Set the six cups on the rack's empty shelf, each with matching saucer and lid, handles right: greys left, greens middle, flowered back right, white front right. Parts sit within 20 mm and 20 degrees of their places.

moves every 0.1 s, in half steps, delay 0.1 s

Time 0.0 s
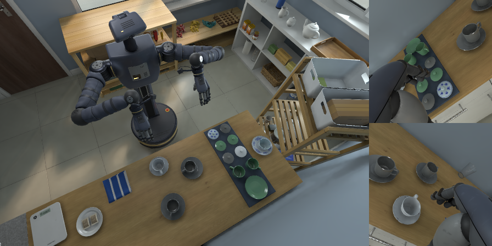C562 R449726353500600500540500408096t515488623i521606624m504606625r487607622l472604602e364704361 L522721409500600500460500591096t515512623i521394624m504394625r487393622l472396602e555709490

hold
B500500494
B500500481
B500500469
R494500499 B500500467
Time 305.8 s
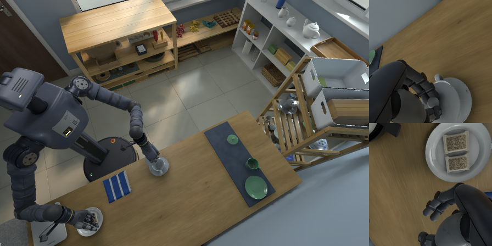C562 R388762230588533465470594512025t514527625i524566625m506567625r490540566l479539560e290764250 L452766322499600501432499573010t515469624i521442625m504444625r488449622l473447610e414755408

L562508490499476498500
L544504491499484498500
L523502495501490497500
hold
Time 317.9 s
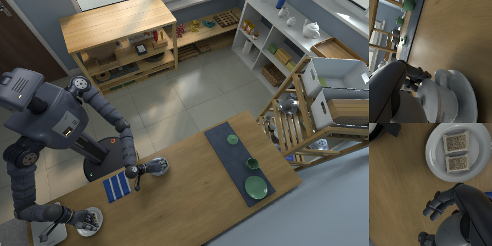C562 R388762230588533465470594512025t514527625i524566625m506567625r490540566l479539560e290764250 L459787318507589546400509498080t515501624i521400626m504411625r488412621l473418611e403751371

Lt501479500i500505501m500503499
Lt501477499i500507501m500508499
Lt500480499m500510499
Lt500480499i500507501m500512499r500501500l500501500
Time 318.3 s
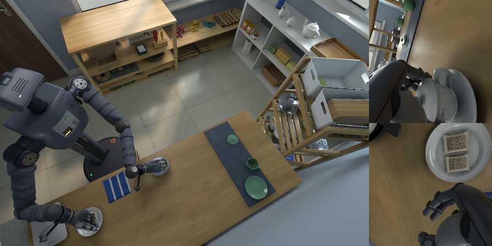C562 R388762230588533465470594512025t514527625i524566625m506567625r490540566l479539560e290764250 L459787318507589546400509498073t516495624i521403627m504409625r488409621l472407608e403751371

Li500506501
hold
R507500500500498500500 L500494500
R525500499498492504500 L500482500e512488504
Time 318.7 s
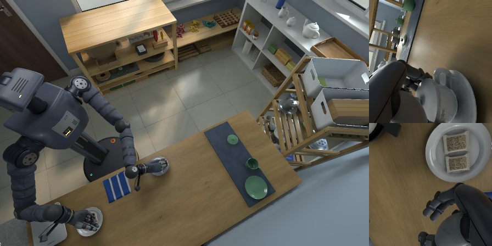C562 R388762230588533465470594512025t514527625i524566625m506567625r490540566l479539560e290764250 L459787318507589546400509498073t516495624i521404627m503410625r488409621l473411609e403751371

R546502495495482508500 L499464498e522474505
R573504492495472510500 L500444500e529464508
R591504491493468511500 L504434500500502500500e534454509
R596502492491466512500 L520438502501508502500e537446515
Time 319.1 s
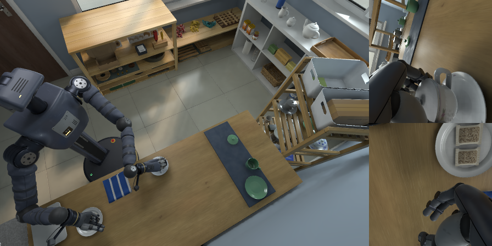C562 R398763229590536476464593505025t514527625i524567625m506567625r490540566l479539560e299761246 L459779317507589546400509498073t516495624i521405627m503410625r488409621l473412609e407746372

R597502494491464512500 L540446508501514502500e540444522
R597504494492464514500 L565456514498522501500e543446535
R597504497492464514500 L583462519498528501500e537458541
R592502511491464512500 L583464531500530500500e533472550
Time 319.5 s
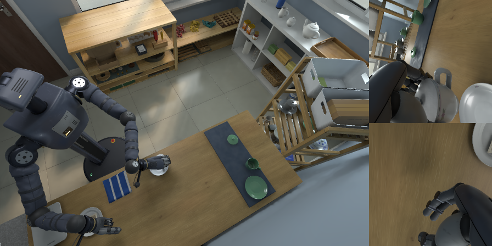C562 R420764228589545497455589489025t514527625i524567625m506567625r490540566l479539560e319755243 L468768319512589545401509509073t516495624i521405627m503410625r488409621l473412609e416734377

R586500529491464512500 L573464542500530500500
R577498549491464512500 L563458560499530498500
R572496563491466512500 L551456574497530499500
R571498569491466512500e581474537 L533458583498530501500
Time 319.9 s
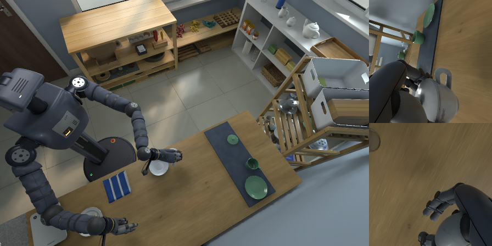C562 R441765236581555520452582468025t514527625i524567625m506567625r490540566l479539560e344746247 L487758330523589540406509534073t516495624i521405627m503410625r488409621l473412609e424729396

R570498567492466514500e583468543 L516462587500530500500
R567500567492466514500 L500466592500530500500e503508616
R558502567491466512500 L489470589500528500500
R538510568491466512500 L486476572500522500500t499479499i499504501m501510499
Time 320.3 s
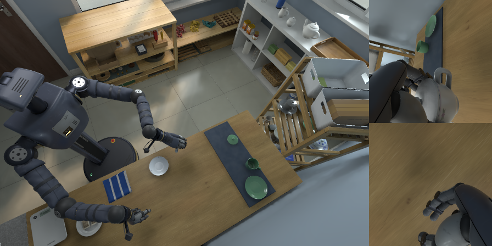C562 R454765250569564535454575453025t514527625i524567625m506567625r490540566l479539560e357741254 L490751347530589534415509553073t516495624i521405627m503410625r488409621l473411609e426730415

R517520569493466511500 L487482548500516500500
R504528568493466511500 L494490520
R502530567492464514500
R501530570492464514500
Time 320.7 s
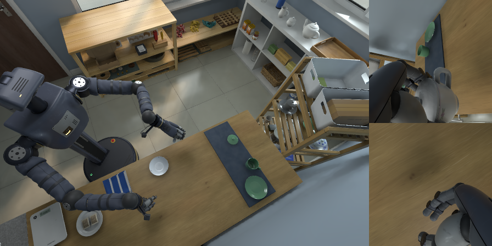C562 R459769266551572547462568437025t514527625i524567625m506567625r490540566l479539560e366737262 L488747358535589530423509563072t516494624i521405627m504410625r488409621l473411609e424730430

R500530573493466511500
R499530574491466512500e523488526
R498530572492466514500e526478526
R501528570492466514500
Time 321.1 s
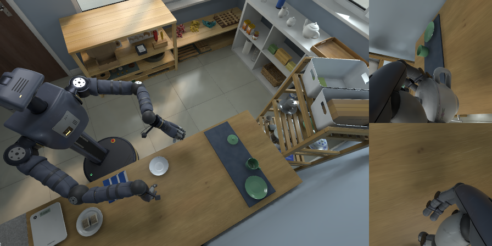C562 R458777284526581553476559423025t514527625i524567625m506567625r490540566l479539560e373734270 L488748358535589530423509563072t516494624i521404627m504410625r488409621l473411609e424731429

R502528567493466511500
R500522554494474509500
R499514536497484507500 L498498501t498481499m501511499
R497506518499492503500
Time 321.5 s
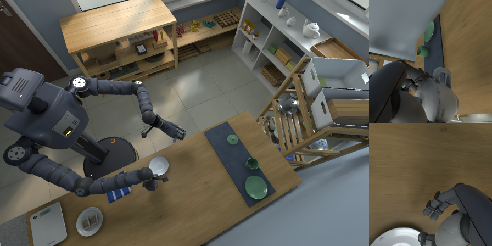C562 R458783297509584553489554416025t514527625i524567625m506567625r490540566l479539560e377733277 L488748358535589530423509563072t516494624i521404627m504410625r488409621l473411609e424731429

hold
R499500498
R499500498500500500500
R499502503
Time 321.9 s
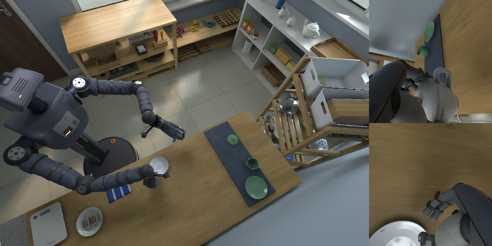C562 R457784299506585553491553416025t514527625i524567625m506567625r490540566l479539560e377733279 L488747358535589530423509563072t515494624i521404627m504410625r488409621l473411609e424731430

R500514507
R500528514
R499540522
R501540525
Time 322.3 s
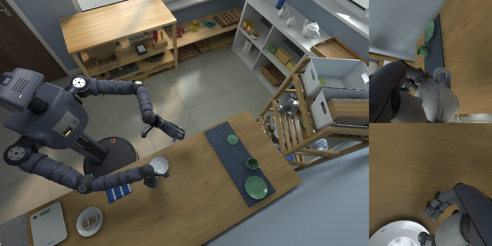C562 R457788301506585553491553416025t514527625i524567625m506567625r490540566l479539560e377736281 L488747358535589530423509563072t515494624i521404627m504410625r488409621l473411609e424731430

R501528525
R500514523
R501504516
R500500512 Lt500481499i500503500
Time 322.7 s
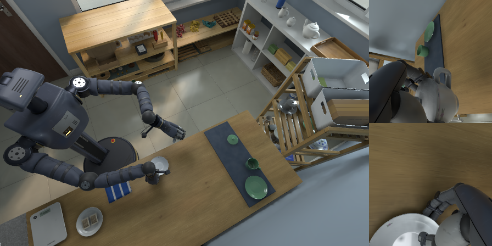C562 R458794306506585553491553416024t514527625i524566625m506566625r490540566l479539560e378737285 L488748358535589530423509563072t515494624i521404627m504410625r488409621l473410609e424731430

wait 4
Ri500500501
R499502498
hold
hold
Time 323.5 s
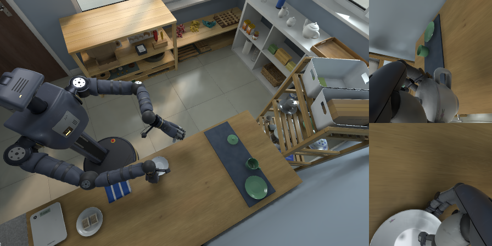C562 R458794307506585553491553416024t514527625i524565626m506566625r490540566l479539560e378737285 L488747358535589530423509563073t515495624i521404627m504410625r488409621l473410609e424731430

Rt501503500i500498500m500498500
Rt501506500i500494500m500495500 Lt501480499m500511499
hold
Rt500506500i500494500m500495500
Rt500505500i500493500m500495500
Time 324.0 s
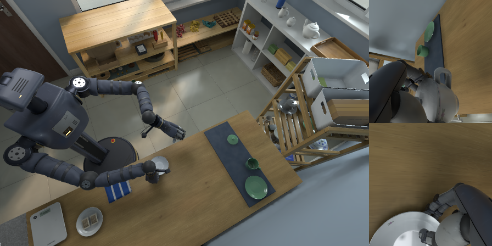C562 R458794307506585553491553416012t515533625i524560626m506561625r490540566l479539560e378737285 L488748358535589530423509563073t516495624i521404627m504410625r488409621l473410609e424731430

Rt500505500i500493500m500495500
Rt500505500m500495500
R500498500t500505500i500500499m500495500
Rt500501500m500495500
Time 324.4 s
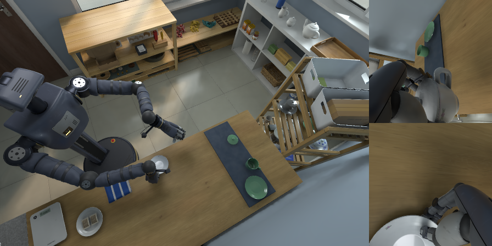C562 R458794307506585553491553416002t515537625i524554626m506555626r490540566l479539560e378737285 L488747358535589530423509563073t516495624i521404627m504410625r488409621l472410609e424731430

Rt500507497i499494498m500497498
Rt501515494i498489497m499494496r500501498l500500498
Rt502524490i497486496m499491494r500500497l501500497
R500498500498500501500r500500497
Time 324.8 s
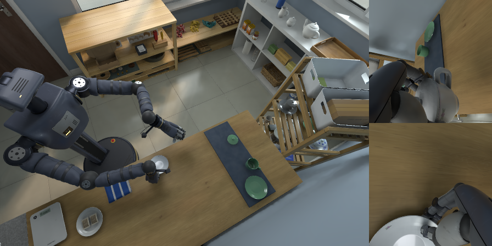C562 R458794307506585553491553416000t515539624i524552626m506554625r490541564l479539558e378737285 L488747358535589530423509563073t516495624i521404627m504410625r488409621l472410609e424731430

Rt503523490m499491495r500500497l501501497
Ri496488495r500500497
R497502499r500500497l500500498
Rt503522491r500500497l500500498
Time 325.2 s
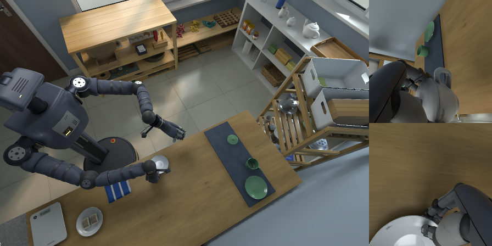C562 R458794307505585553491553416000t515540624i524552626m506554625r490540561l479540555e379737286 L488747358535589530423509563073t516495624i521404627m504410625r488409621l472410609e424731430

hold
Rr500501497l500501498
R500498500502500499500 L496500500500502500500
R499490498507500500500 L484502501500510500500
R499478498515500498500i497487494r499501499l500501499 L469504503500520500500
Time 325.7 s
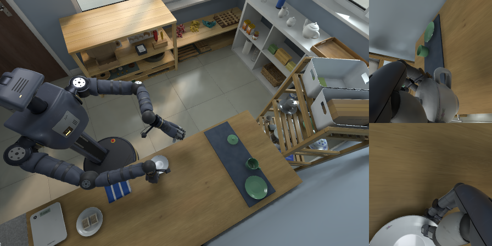C562 R458794307506584554491554417000t515540624i523552626m505554625r490541557l479541552e378737285 L487748358535589530424509564073t516495624i521404627m504410625r488409621l472410609e424731431

R499466498524500497500 L449506506500528500500
R498460497530500495500 L434508511500534500500
R498456497533500496500r500502499 L420512519500536500500
R498458497536500497500 L413514530500534500500
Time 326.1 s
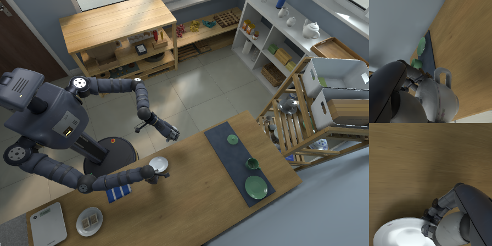C562 R458787307507574567492567426000t514539624i523551625m505553624r490542556l478541551e376737280 L478749359540589522437509577073t516495624i521404627m504410625r488409621l472410609e420733440

R499458498537500496500t504523490i498490496m500493497 L409516542501528502500
R498458497535500495500 L413516549501520502500e455484587
R494458499532504494500 L431512545501512502500e461482569
R487456501527512495500e476526477 L455508533501506502500
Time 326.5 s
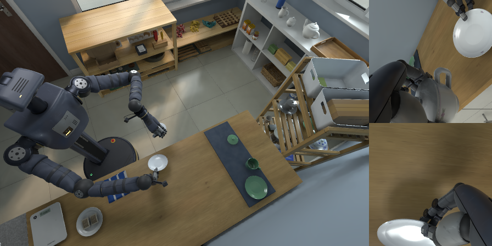C562 R458776307510551585494586449000t514539624i524550625m506553624r490543556l478541551e373738273 L457753368545589513456509590073t516495624i521404627m504410625r488409621l472410609e409731461

R475456506517522497500e463532464 L479504515
R465460512510530496500e452530450
R452472521506534499500
R441484527506534499500
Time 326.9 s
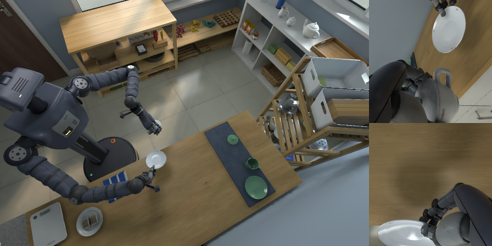C562 R454767309525541588490591460000t514539624i524550625m506553624r490543556l478541551e366743266 L453754371544589513458508590073t516495624i521404627m504410625r488409621l472410609e407731464

R438490529505536497500 L498498501
R436492530505536497500
R436492530505534497500
R436494530505534497500
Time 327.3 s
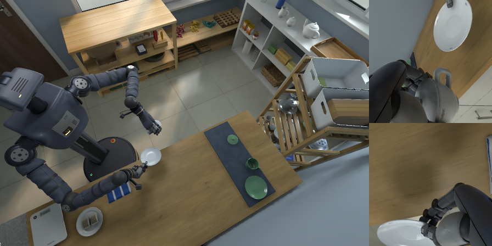C562 R441765315549538578481592467000t514539624i524550625m506553624r490543556l478541551e353753260 L452754371544589513458508590073t516495624i521404627m504410625r488409621l472410609e407731464

R439494531504536500500
R439494531504536500500e468534506
R439494531505534497500e472534512
R442492529505532497500e479530515
